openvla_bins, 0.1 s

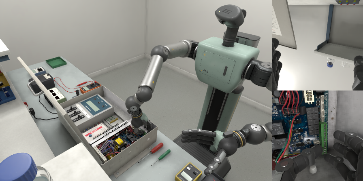R 39 236 1048, 23 74 63, 72 -57 40, 18, tips 0 -1 140, 23 36 147, 0 36 147, -23 18 147. L 208 214 637, -96 23 -18, 28 55 -79, 126, tips 0 76 145, 23 -74 147, 0 -74 147, -23 -74 147. Camera 874, -1 -82 -57

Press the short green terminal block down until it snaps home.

129 132 130 127 128 127 38 128 128 128 128 128 128 128 128 128 128 128 128 128 128 128 128 128 128 255 128 128 128 128 128 128 128 128 128 128 128 128
